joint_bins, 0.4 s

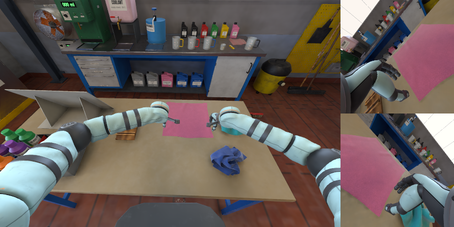R joints 43 50 -54 94 51 -72 78, 535 -234 929, 0 0 -100, 100 -4 0, 41, tips 13 13 105, 18 66 105, 3 66 105. L joints 61 25 -68 81 54 -83 94, 544 30 947, 0 1 -100, -100 4 0, 39, tips 13 -13 104, 18 -65 105, 3 -66 105. Torso joints 366. Base. Head 0 45. Camera 88 -2 1498, 69 0 -73, 0 -100 0

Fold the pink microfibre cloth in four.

120 117 123 109 109 149 122 127 128 128 128 128 128 128 128 128 128 121 113 114 96 106 160 123 126 128 128 128 128 128 128 128 128 128 128 128 128 128 128 128
